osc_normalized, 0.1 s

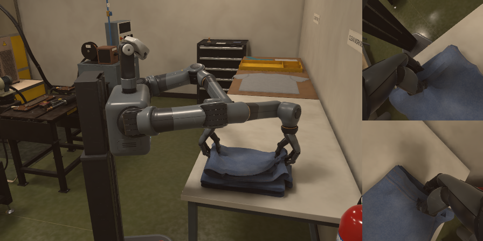R 683 -151 933, -51 17 -84, 80 -26 -54, 13, tips 18 34 123, 25 63 124, 6 65 124, -14 60 122. L 420 -67 933, 53 -17 -83, 79 -27 55, 7, tips 16 -37 122, 25 -61 124, 6 -61 124, -14 -59 122. Base. Camera 181 -1291 1590, 6 93 -37, 100 -8 -2

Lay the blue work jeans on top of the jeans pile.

[0.003, -0.007, -0.027, 0.007, 0.007, -0.001, 0.99, 0.000, 0.000, 0.000, 0.000, 0.000, 0.000, 0.000, 0.000, 0.000, 0.000, 0.000, 0.000, -0.007, -0.003, -0.028, -0.006, -0.007, 0.000, 1.00, 0.000, 0.000, 0.000, 0.000, 0.000, 0.000, 0.000, 0.000, 0.000, 0.000, 0.000, 0.000, 0.000, 0.000, 0.000]
